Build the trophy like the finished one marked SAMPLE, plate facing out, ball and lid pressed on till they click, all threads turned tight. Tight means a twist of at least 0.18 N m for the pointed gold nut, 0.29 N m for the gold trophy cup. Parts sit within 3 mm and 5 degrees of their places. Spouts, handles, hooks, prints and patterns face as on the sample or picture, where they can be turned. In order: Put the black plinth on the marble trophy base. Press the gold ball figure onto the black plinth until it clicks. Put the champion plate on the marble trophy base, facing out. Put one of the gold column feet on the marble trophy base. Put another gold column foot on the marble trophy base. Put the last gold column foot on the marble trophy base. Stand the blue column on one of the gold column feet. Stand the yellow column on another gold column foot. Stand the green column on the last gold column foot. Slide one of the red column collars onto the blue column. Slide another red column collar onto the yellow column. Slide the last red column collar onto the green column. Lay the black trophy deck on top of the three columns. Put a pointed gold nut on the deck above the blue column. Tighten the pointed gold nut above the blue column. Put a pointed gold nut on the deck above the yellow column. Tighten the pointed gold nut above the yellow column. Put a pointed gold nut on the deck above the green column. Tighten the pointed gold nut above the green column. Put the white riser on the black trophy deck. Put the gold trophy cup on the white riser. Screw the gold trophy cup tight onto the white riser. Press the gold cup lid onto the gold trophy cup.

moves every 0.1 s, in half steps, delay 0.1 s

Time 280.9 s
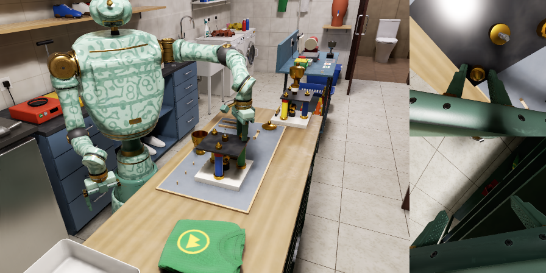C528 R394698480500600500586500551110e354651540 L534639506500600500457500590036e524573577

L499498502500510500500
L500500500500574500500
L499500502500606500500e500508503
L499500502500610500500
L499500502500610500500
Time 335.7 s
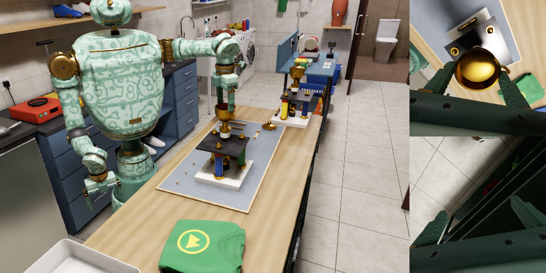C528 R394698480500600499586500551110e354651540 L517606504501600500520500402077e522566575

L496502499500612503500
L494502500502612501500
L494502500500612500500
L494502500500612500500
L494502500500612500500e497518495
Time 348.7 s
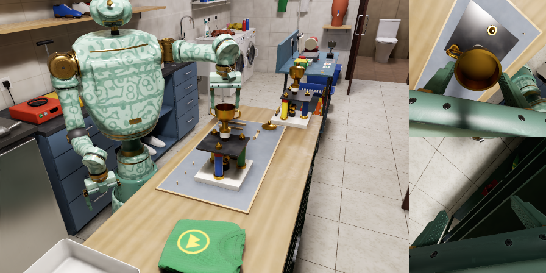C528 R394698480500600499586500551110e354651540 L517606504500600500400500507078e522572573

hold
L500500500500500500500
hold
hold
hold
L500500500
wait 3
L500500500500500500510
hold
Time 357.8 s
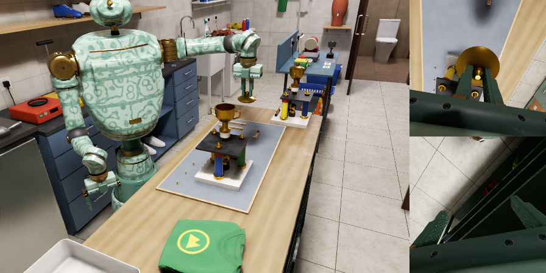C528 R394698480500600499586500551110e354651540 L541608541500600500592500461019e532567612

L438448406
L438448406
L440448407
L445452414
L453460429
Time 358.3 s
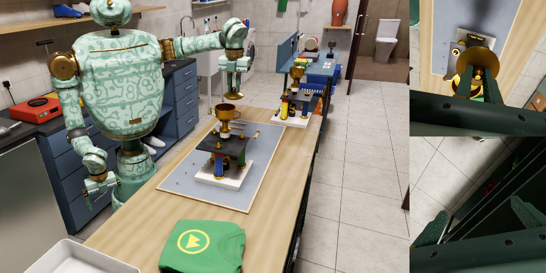C528 R394698480500600499586500551110e354651540 L525594516500600501592500461019e526557586

L468476452
L481490470
L492498488
hold
hold
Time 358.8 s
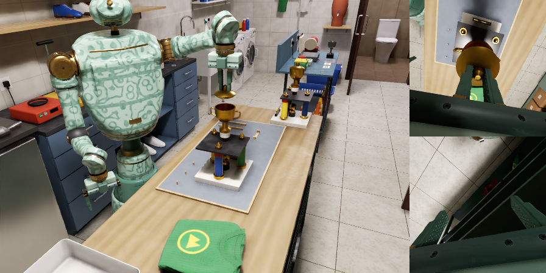C528 R394698480500600499586500551110e354651540 L517589503500600500592500461019e519552574

hold
hold
hold
L500500503
hold
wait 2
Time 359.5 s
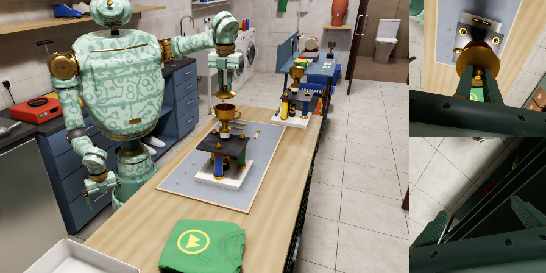C528 R394698480500600499586500551110e354651540 L517589504500600500592500461019e519553574

L499518502
L499536502
L500544503
L500540503
L499530502
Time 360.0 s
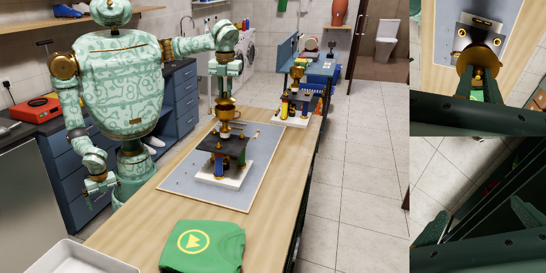C528 R394698480500600500586500551110e354651540 L517597504500600500592500461019e521558575

L500516500
L498510499
L500510500
L499510502
L499510502
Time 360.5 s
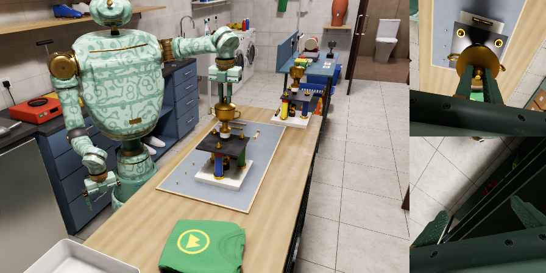C528 R394698480500600500586500551110e354651540 L517601504500600500592500461019e522560575

L500510500
L500514500
L500516500
hold
hold
L502518501
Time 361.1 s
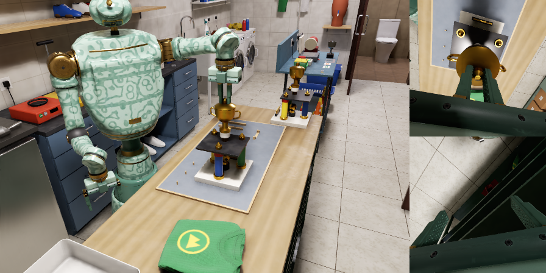C528 R394698480500600499586500551110e354651540 L517601504501600499592499461019e522560575

L502520501
L502522501
L502524501
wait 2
L502516501
L502510501
L502502501
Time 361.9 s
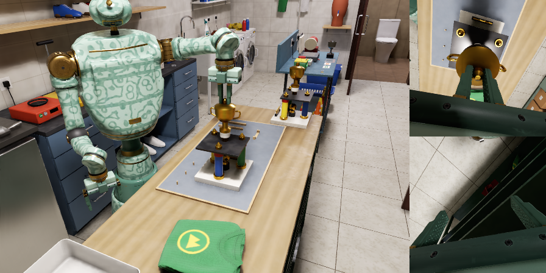C528 R394698480500600499586500551110e354651540 L517602504501600499592499461019e522560575

L502498501
L500496503
hold
hold
L499498502500500500500
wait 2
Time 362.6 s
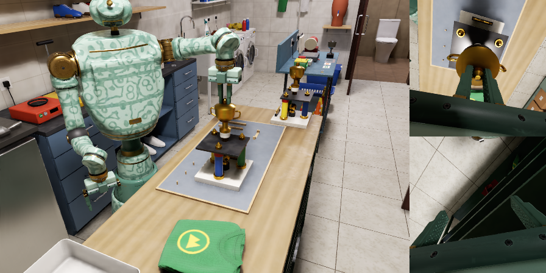C528 R394698480500600500586500551110e354651540 L517602504500600499592499461019e522560575

hold
L499498502500500500518
hold
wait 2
L500494500
L500474500
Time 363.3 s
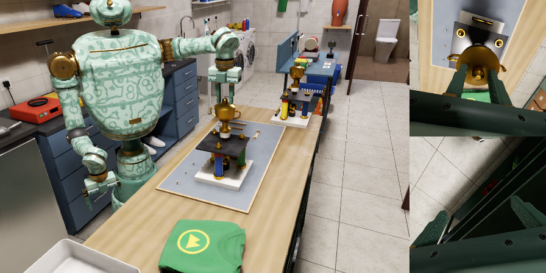C528 R394698480500600500586500551110e354651540 L517601504500600500592499461037e522560575

L492452506
L473432519
L456430531
L445446540502500501500
L445468540
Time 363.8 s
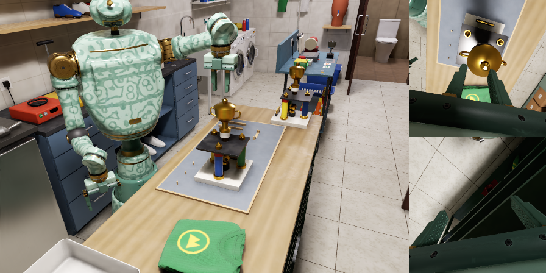C528 R394698480500600500586500551110e354651540 L512589507501600499592499461037e521552578

L457482532
L473490519
L488494508
hold
L499500502
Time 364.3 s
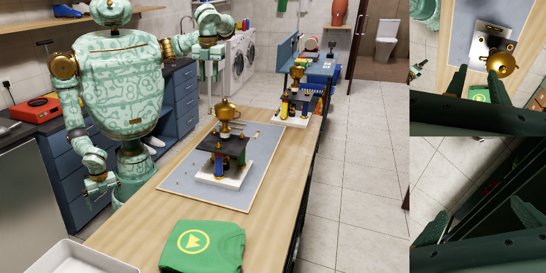C528 R394698480500600500586500551110e354651540 L502584514500600500592500461037e521546582

hold
hold
hold
hold
hold
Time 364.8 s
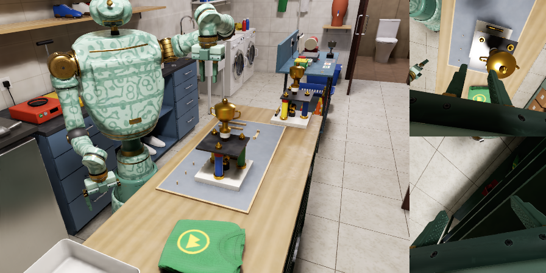C528 R394698480500600499586500551110e354651540 L502584514500600500592500461037e521547582

hold
hold
hold
hold
hold
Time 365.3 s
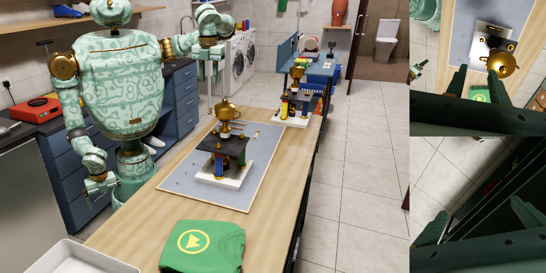C528 R394698480500600500586500551110e354651540 L502584514500600500592500461037e521547582

done
